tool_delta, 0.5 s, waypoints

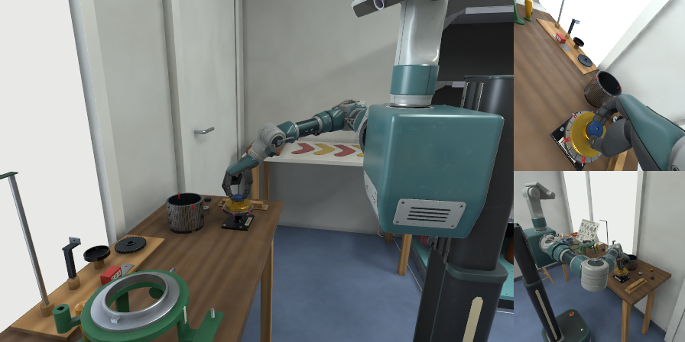R -62 369 930, -4 100 -1, -99 -4 -11, 24, tips 15 27 124, 24 65 125, 6 66 126, -10 41 66, -21 39 60. Base. Camera 469, 0 29 96, 100 0 0

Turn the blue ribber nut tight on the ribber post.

R500499500501498561483t502526491i498486496m499486494r500500494l501500496 B500500500
